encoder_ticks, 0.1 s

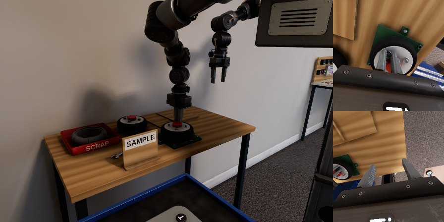R joints 95 44 -116 118 -68 -7 -3, 440 -300 1066, 0 0 -100, -26 -96 0, 70. L joints 74 -5 -118 69 -60 -6 71, 483 3 913, 0 0 -100, -99 10 0, 13. Torso joints 946. Base. Camera -46 770 1255, 59 -75 -30, -79 -62 1
3125,2544,728,3386,1273,1965,2015,70,2894,1988,709,2836,1364,1983,2857,13,946,0,0,2048

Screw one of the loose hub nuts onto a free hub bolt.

3125,2544,728,3386,1273,1965,2015,70,2878,1995,743,2827,1340,1962,2966,28,946,0,0,2048
